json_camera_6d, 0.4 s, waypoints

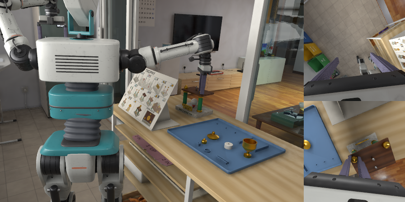R 298 -58 1521, -5 95 32, -4 -32 95, 25. L -578 -328 1487, -5 95 32, 99 1 12, 128. Base. Camera 567, 5 -95 -32
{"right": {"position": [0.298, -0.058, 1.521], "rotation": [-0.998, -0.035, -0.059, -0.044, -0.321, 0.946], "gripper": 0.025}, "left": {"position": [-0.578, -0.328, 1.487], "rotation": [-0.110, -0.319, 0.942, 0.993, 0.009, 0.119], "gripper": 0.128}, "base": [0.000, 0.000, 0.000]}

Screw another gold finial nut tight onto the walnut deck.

{"right": {"position": [0.298, -0.057, 1.521], "rotation": [-0.687, -0.265, 0.676, 0.725, -0.180, 0.665], "gripper": 0.017}, "left": {"position": [-0.578, -0.328, 1.487], "rotation": [-0.110, -0.319, 0.942, 0.993, 0.009, 0.119], "gripper": 0.128}, "base": [0.000, 0.000, 0.000]}
